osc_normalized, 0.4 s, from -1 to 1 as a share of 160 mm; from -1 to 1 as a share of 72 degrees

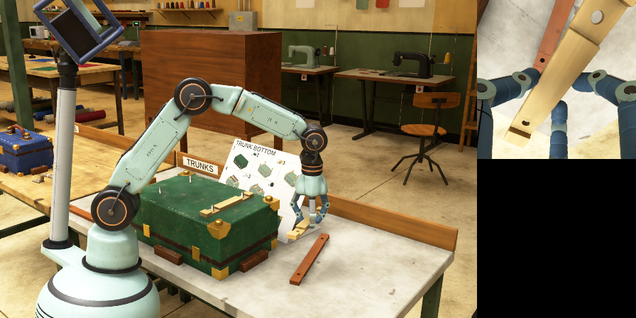R 358 -385 173, 0 0 -100, 14 -99 0, 34, tips 0 -27 147, 19 15 144, -19 15 145. Base. Camera -729 -1068 774, 71 63 -31, 66 -75 -1

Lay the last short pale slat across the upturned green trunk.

[-0.036, 0.534, 0.227, 0.000, 0.001, -0.021, 0.73, 0.000, 0.000, 0.000, 0.000, 0.000, 0.000, 0.000, 0.000, 0.000, 0.000, 0.000, 0.000]
